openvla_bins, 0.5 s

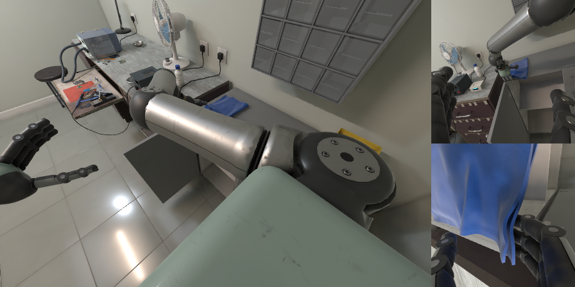R -106 -167 864, 38 23 89, -61 79 5, 72, tips 0 -75 145, 23 14 147, 0 14 147, -23 14 147. L -365 14 381, 55 -59 59, 73 68 0, 126, tips 0 76 145, 23 -74 147, 0 -74 147, -23 -74 147. Camera 1393, 0 -63 -78

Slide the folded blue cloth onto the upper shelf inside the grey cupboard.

128 128 128 128 128 128 32 128 161 129 128 128 128 128 128 128 128 128 128 128 128 128 128 128 128 255 128 128 128 128 128 128 128 128 128 128 128 128
